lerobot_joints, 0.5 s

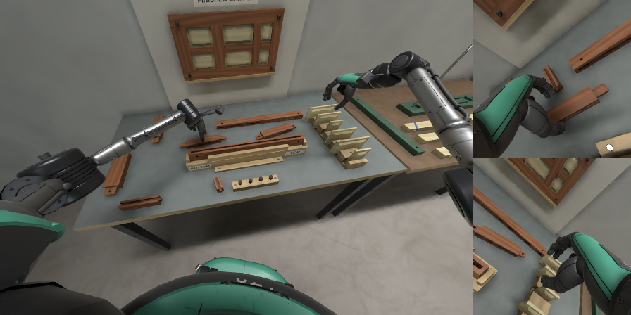R joints 71 29 -39 50 70 -59 -28, 724 -253 974, 15 10 -98, 85 49 18, 42, tips 15 18 124, 24 75 126, 6 75 125, -10 40 66, -21 39 60. L joints 56 40 -59 79 28 -67 63, 627 272 822, 1 0 -100, -91 -41 -1, 60, tips 15 -9 124, 23 -84 125, 7 -84 125, -10 -40 66, -21 -39 60. Torso joints 271. Base. Head 10 46. Camera 121 14 1319, 62 12 -78, 17 -99 -2
{"right_j1.pos": 70.6, "right_j2.pos": 29.4, "right_j3.pos": -39.1, "right_j4.pos": 49.7, "right_j5.pos": 69.8, "right_j6.pos": -58.6, "right_j7.pos": -28.1, "right_grip.pos": 44, "right_thumb_x.pos": 14.8, "right_thumb_y.pos": 18.3, "right_thumb_z.pos": 124.3, "right_index_x.pos": 23.6, "right_index_y.pos": 75.2, "right_index_z.pos": 125.5, "right_middle_x.pos": 6.4, "right_middle_y.pos": 75.3, "right_middle_z.pos": 125.1, "right_ring_x.pos": -9.8, "right_ring_y.pos": 40.0, "right_ring_z.pos": 66.2, "right_little_x.pos": -21.2, "right_little_y.pos": 38.7, "right_little_z.pos": 59.6, "left_j1.pos": 55.6, "left_j2.pos": 40.2, "left_j3.pos": -58.8, "left_j4.pos": 78.9, "left_j5.pos": 28.0, "left_j6.pos": -67.1, "left_j7.pos": 63.4, "left_grip.pos": 62, "left_thumb_x.pos": 14.7, "left_thumb_y.pos": -9.4, "left_thumb_z.pos": 124.4, "left_index_x.pos": 23.4, "left_index_y.pos": -84.3, "left_index_z.pos": 125.3, "left_middle_x.pos": 6.8, "left_middle_y.pos": -84.2, "left_middle_z.pos": 125.4, "left_ring_x.pos": -10.0, "left_ring_y.pos": -40.4, "left_ring_z.pos": 66.0, "left_little_x.pos": -21.4, "left_little_y.pos": -38.9, "left_little_z.pos": 59.8, "t1.pos": 270.7, "forward.pos": 0.0, "left.pos": 0.0, "turn_left.pos": 0.0, "pan.pos": 9.8, "tilt.pos": 45.6}

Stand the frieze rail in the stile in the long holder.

{"right_j1.pos": 70.6, "right_j2.pos": 29.5, "right_j3.pos": -39.1, "right_j4.pos": 49.7, "right_j5.pos": 69.8, "right_j6.pos": -58.6, "right_j7.pos": -28.0, "right_grip.pos": 44, "right_thumb_x.pos": 14.7, "right_thumb_y.pos": 18.4, "right_thumb_z.pos": 124.3, "right_index_x.pos": 23.6, "right_index_y.pos": 75.3, "right_index_z.pos": 125.5, "right_middle_x.pos": 6.4, "right_middle_y.pos": 75.1, "right_middle_z.pos": 125.0, "right_ring_x.pos": -9.9, "right_ring_y.pos": 40.1, "right_ring_z.pos": 65.7, "right_little_x.pos": -20.9, "right_little_y.pos": 38.7, "right_little_z.pos": 59.6, "left_j1.pos": 53.1, "left_j2.pos": 37.9, "left_j3.pos": -59.8, "left_j4.pos": 74.2, "left_j5.pos": 24.9, "left_j6.pos": -62.9, "left_j7.pos": 64.4, "left_grip.pos": 62, "left_thumb_x.pos": 14.8, "left_thumb_y.pos": -10.1, "left_thumb_z.pos": 124.3, "left_index_x.pos": 23.9, "left_index_y.pos": -83.8, "left_index_z.pos": 125.3, "left_middle_x.pos": 6.7, "left_middle_y.pos": -83.6, "left_middle_z.pos": 125.4, "left_ring_x.pos": -10.0, "left_ring_y.pos": -40.4, "left_ring_z.pos": 66.0, "left_little_x.pos": -21.4, "left_little_y.pos": -38.9, "left_little_z.pos": 59.7, "t1.pos": 270.6, "forward.pos": 0.0, "left.pos": 0.0, "turn_left.pos": 0.0, "pan.pos": 9.8, "tilt.pos": 45.6}
